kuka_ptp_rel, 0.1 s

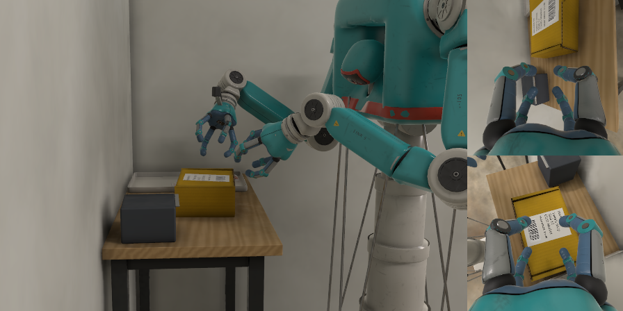R joints 13 -3 11 113 40 -103 79, 438 -167 151, 31 65 -69, 45 -75 -50, 69, tips 0 -37 123, 37 0 123, 0 46 123, -43 0 123. L joints 7 23 -38 127 17 -60 74, 389 58 149, 59 -57 -57, -80 -50 -33, 40, tips 0 26 123, 26 0 123, 0 -26 123, -26 0 123. Torso joints 503. Base. Camera 605 1237 368, -15 -97 -17, -99 15 1

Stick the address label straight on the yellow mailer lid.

R: PTP_REL {A1 0.28, A2 3.19, A3 -0.59, A4 0.97, A5 2.45, A6 -0.28, A7 2.37}
R: GRIP(60.7)
L: PTP_REL {A1 -0.07, A2 0.04, A3 -0.01, A4 -0.04, A5 0.00, A6 0.12, A7 -0.03}
L: GRIP(39.4)
